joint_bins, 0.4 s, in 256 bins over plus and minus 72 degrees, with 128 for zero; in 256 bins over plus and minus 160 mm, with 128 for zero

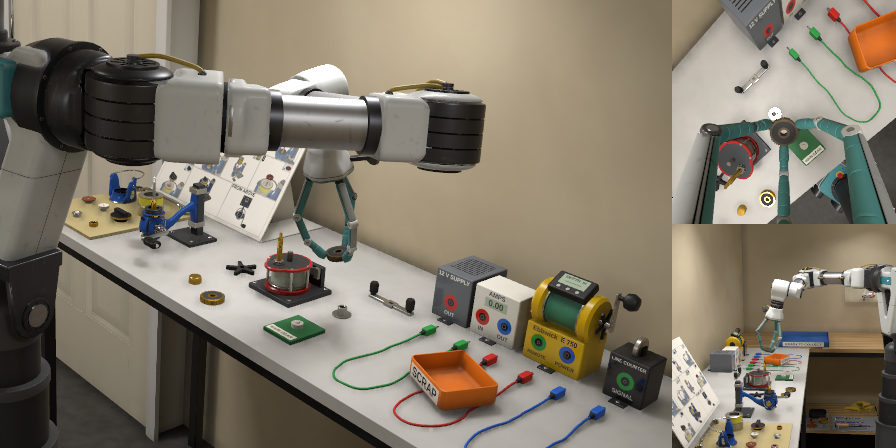R joints 92 52 -99 124 73 -86 -108, 547 -214 141, 18 -12 -98, -98 -5 -18, 39, tips 0 -26 199, 22 13 199, -22 13 199. Torso joints 375. Base. Camera -752 -937 715, 82 46 -33, 52 -85 9

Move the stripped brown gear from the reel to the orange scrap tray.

120 155 125 139 107 135 144 36 128 128 128 128 128 128 128 128 128 128 128 128 128
